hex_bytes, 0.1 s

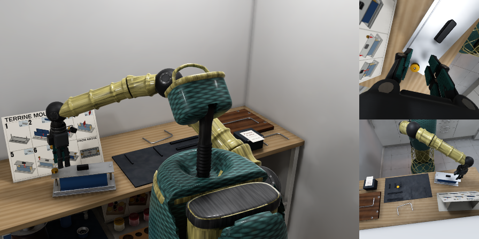R -495 934 1536, -2 100 -1, 53 0 -85, 42. Base. Camera 1073, 1 43 90, 100 -1 0

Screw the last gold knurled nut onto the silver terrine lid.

8DA8267EE7F77E96FAA04800800800
